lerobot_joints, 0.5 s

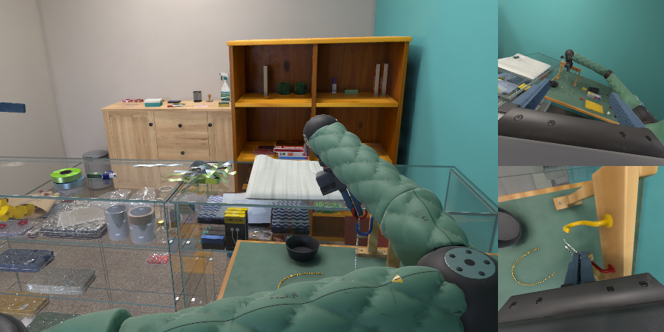R joints 107 73 -97 98 73 -111 -163, 715 -668 179, -5 -43 -90, 5 -90 42, 2. L joints 56 22 -5 134 -84 77 17, 527 87 453, 14 -99 -7, -98 -15 13, 110. Torso joints 572. Camera -155 -591 591, 92 20 -33, 20 -98 -3
{"right_j1.pos": 107.4, "right_j2.pos": 73.4, "right_j3.pos": -97.1, "right_j4.pos": 98.2, "right_j5.pos": 72.9, "right_j6.pos": -110.5, "right_j7.pos": -163.3, "right_grip.pos": 2, "left_j1.pos": 56.3, "left_j2.pos": 22.5, "left_j3.pos": -4.6, "left_j4.pos": 133.8, "left_j5.pos": -84.3, "left_j6.pos": 76.5, "left_j7.pos": 16.6, "left_grip.pos": 100, "t1.pos": 572.4}

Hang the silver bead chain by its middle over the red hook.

{"right_j1.pos": 107.6, "right_j2.pos": 73.0, "right_j3.pos": -96.8, "right_j4.pos": 98.0, "right_j5.pos": 73.1, "right_j6.pos": -111.0, "right_j7.pos": -163.3, "right_grip.pos": 17, "left_j1.pos": 56.3, "left_j2.pos": 22.5, "left_j3.pos": -4.6, "left_j4.pos": 133.8, "left_j5.pos": -84.3, "left_j6.pos": 76.5, "left_j7.pos": 16.5, "left_grip.pos": 100, "t1.pos": 572.5}
